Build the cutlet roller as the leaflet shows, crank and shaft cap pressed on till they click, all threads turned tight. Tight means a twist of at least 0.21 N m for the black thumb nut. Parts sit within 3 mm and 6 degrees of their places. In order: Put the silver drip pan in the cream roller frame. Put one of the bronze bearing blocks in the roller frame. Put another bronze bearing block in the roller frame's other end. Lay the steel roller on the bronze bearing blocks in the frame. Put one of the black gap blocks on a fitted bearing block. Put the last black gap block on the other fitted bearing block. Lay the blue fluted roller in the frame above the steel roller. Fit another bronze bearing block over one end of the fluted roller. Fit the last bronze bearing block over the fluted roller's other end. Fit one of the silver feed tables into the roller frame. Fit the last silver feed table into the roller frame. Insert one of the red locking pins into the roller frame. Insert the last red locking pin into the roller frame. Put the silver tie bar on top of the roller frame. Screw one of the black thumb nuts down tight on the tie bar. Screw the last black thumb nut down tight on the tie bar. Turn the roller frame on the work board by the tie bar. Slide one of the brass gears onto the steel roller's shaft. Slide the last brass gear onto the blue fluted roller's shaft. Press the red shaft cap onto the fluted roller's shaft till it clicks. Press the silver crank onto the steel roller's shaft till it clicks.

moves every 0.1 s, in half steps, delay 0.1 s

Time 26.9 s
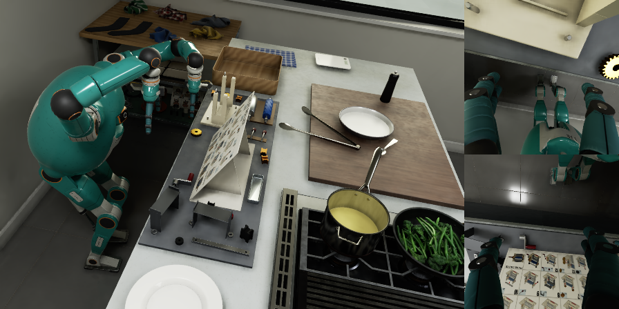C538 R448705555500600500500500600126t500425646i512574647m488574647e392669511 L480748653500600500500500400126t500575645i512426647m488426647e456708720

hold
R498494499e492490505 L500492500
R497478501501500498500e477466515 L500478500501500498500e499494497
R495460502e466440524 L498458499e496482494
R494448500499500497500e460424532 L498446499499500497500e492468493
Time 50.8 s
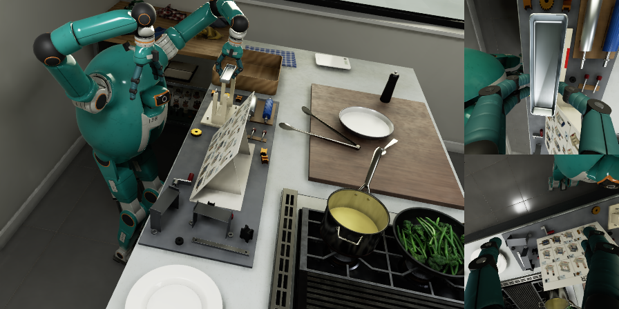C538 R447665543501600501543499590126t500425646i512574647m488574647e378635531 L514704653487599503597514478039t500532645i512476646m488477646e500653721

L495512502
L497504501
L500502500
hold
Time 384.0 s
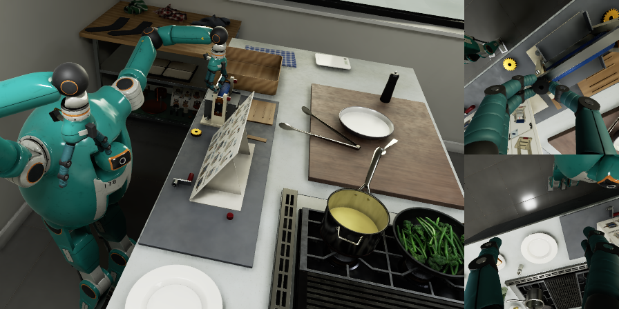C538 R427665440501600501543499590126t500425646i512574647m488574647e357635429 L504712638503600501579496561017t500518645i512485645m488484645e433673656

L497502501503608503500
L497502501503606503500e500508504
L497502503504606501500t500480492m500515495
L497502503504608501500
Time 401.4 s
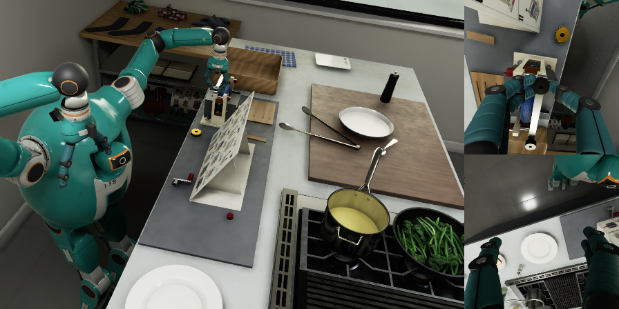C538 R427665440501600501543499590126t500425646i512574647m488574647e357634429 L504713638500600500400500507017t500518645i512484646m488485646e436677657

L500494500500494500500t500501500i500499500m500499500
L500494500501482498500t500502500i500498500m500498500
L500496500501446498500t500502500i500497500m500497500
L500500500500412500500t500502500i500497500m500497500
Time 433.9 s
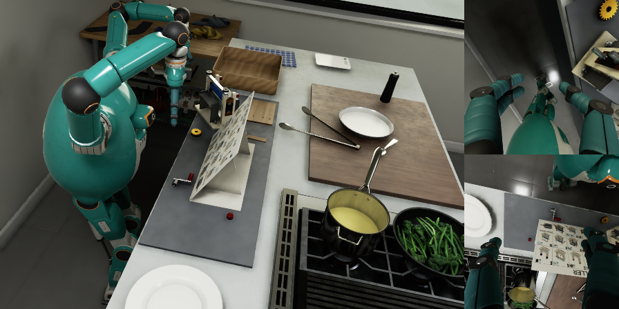C538 R474665514500600501492499600126t500425646i512574647m488574647e419634470 L460716694500600500584500445056t500537645i512464647m488464647e388668708

L507508475500516500500
L515516454500530500500
L520522439500542500500
L526528422500552500500
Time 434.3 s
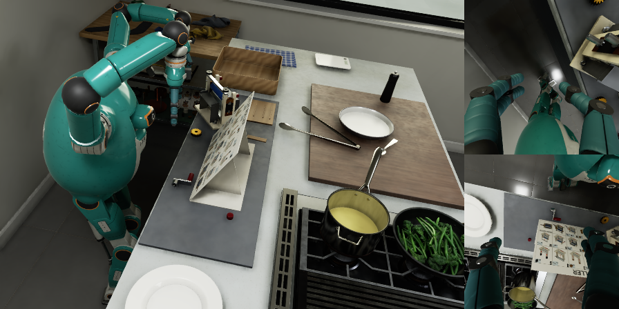C538 R474665515500600501492499600126t500425646i512574647m488574647e419634471 L462719687500600500573500432056t500537645i512464647m488464647e391669709

L530532413498560499500
L530532407498564499500
L530532407500564500500
L530534407500564500500
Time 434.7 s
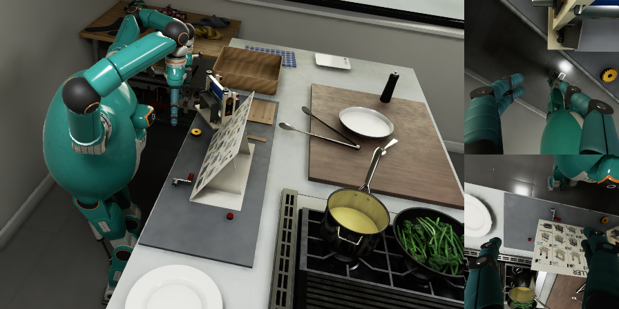C538 R474665515500600501492499600126t500425646i512574647m488574647e419634471 L469726668500600500536500407056t500537645i512464647m488464647e406672711

L530534407498564499500e597524487
L530532407498564499500e600524477
L530532407498564499500e604528468
L530534407498564499500e603534459
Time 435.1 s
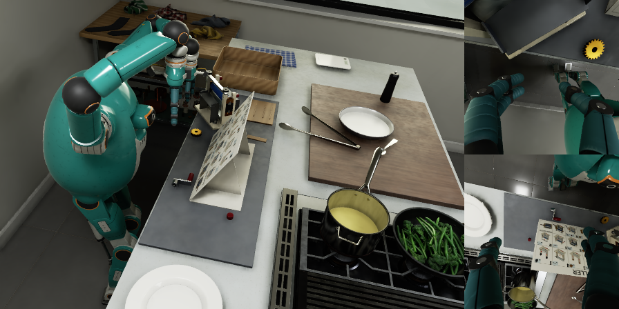C538 R474665515500600501492499600126t500425646i512574647m488574647e419634471 L475733648500600500489500401056t500537645i512464647m488464647e428678708

L530532407500562500500e599532451
L529534409500562500500
L528536412498562499500
L524536424498554499500
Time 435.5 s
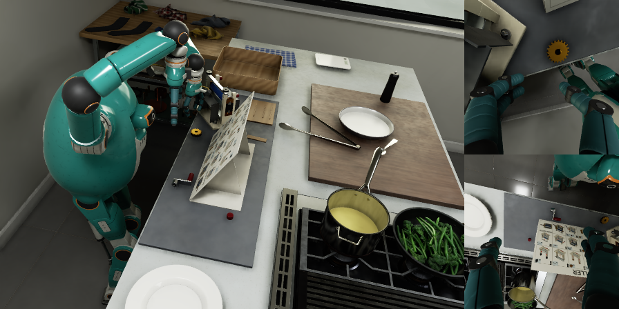C538 R474665515500600501492499600126t500425646i512574647m488574647e419634471 L482740628500600501444500417056t500537645i512464647m488464647e450685697

L520534439498544499500
L512526462498532499500
L505518481498520499500
L503510492
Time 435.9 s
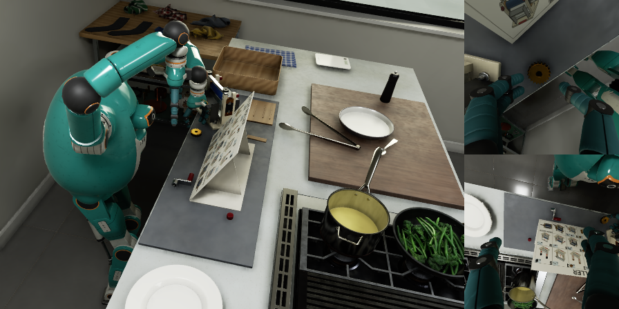C538 R474665515500600501492499600126t500425646i512574647m488574647e419634471 L486747616500600500422500437056t500537645i512464647m488464647e461692687

L501504498500502500500
hold
hold
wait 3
L503500499
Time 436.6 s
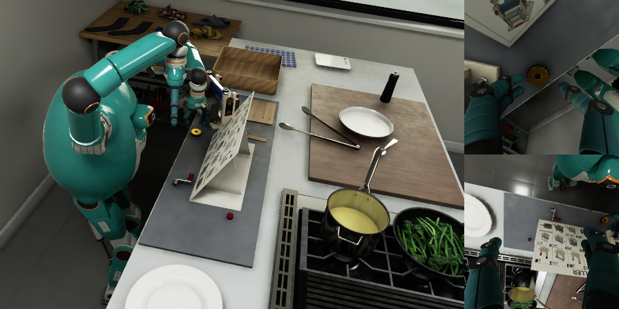C538 R474665515500600501492499600126t500425646i512574647m488574647e419634471 L486748616500600500421500439056t500537645i512464647m488464647e462693686

hold
hold
hold
L502504501
L504510501
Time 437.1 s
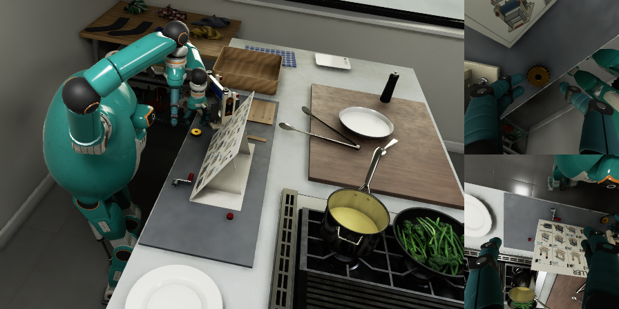C538 R474665515500600501492499600126t500425646i512574647m488574647e419634471 L486748616500600500421500439056t500537645i512464647m488464647e462693686

L505518504
L505524504501500498500
L503526503
L502526501
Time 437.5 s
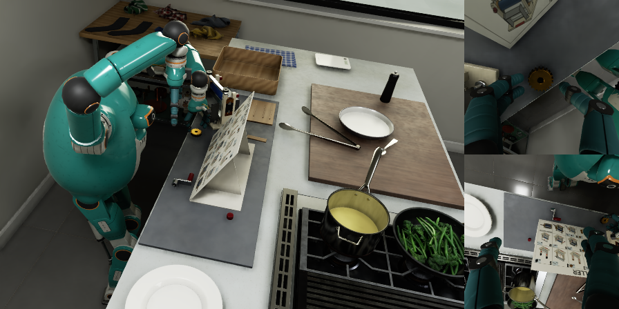C538 R474665515500600501492499600126t500425646i512574647m488574647e419634471 L487752616500600500421500439056t500537645i512464647m488464647e462695686

L502524501
L502522501
L500516500
L500510500
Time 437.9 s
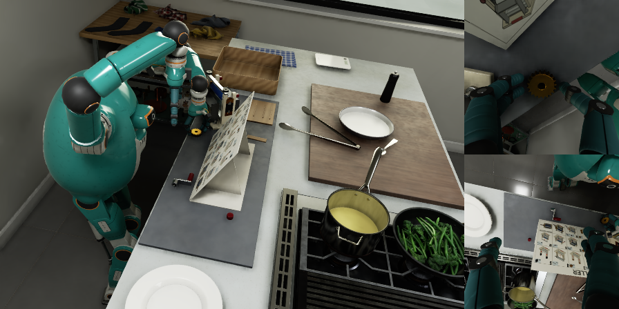C538 R474665515500600501492499600126t500425646i512574647m488574647e419634471 L488757617500600500421501439056t500537645i512464647m488464647e462697686

L500506500
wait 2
Lt500496500i500504500m500504500
Lt500493500i500507500m500507500
Lt500493499i500506499m500506499
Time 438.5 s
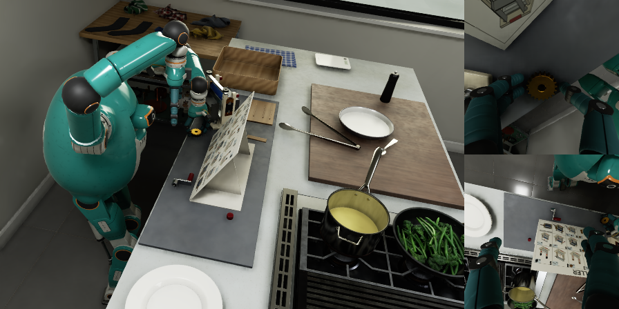C538 R474665515500600501492499600126t500425646i512574647m488574647e419634471 L488758617501600500421501439055t500536645i512464647m488464647e462698686

Lt500484496i500514497m500513497
Lt500475492i500520495m500520495
L500500500t500476491i500519495m500520495
Lt500476491i500518495m500522494
